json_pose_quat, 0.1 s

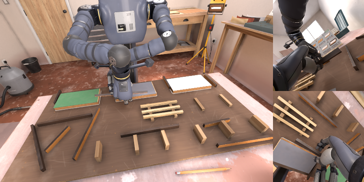R 553 -48 109, -72 0 -70, 70 -7 -72, 24, tips 15 28 124, 23 67 125, 6 67 125, -10 40 66, -22 39 60. L 539 -110 113, 71 0 -71, -71 0 -71, 13, tips 16 -32 124, 25 -60 125, 7 -60 125, -10 -43 56, -22 -41 51. Base. Camera 1009 -45 482, -78 7 -63, 14 99 -6
{"right": {"position": [0.553, -0.048, 0.109], "rotation": [0.266, -0.672, -0.630, 0.284], "gripper": 0.024, "thumb": [0.015, 0.028, 0.124], "index": [0.023, 0.067, 0.125], "middle": [0.006, 0.067, 0.125], "ring": [-0.010, 0.040, 0.066], "little": [-0.022, 0.039, 0.060]}, "left": {"position": [0.539, -0.110, 0.113], "rotation": [0.271, -0.654, 0.653, -0.270], "gripper": 0.013, "thumb": [0.016, -0.032, 0.124], "index": [0.025, -0.060, 0.125], "middle": [0.007, -0.060, 0.125], "ring": [-0.010, -0.043, 0.056], "little": [-0.022, -0.041, 0.051]}, "base": [0.000, 0.000, 0.000]}

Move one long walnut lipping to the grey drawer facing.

{"right": {"position": [0.554, -0.047, 0.109], "gripper": 0.016, "thumb": [0.015, 0.031, 0.124], "index": [0.023, 0.062, 0.125], "middle": [0.006, 0.062, 0.125], "ring": [-0.010, 0.040, 0.065], "little": [-0.021, 0.039, 0.060]}, "left": {"gripper": 0.000, "thumb": [0.019, -0.061, 0.112], "index": [0.022, -0.046, 0.120], "middle": [0.005, -0.046, 0.119], "little": [-0.021, -0.041, 0.051]}}
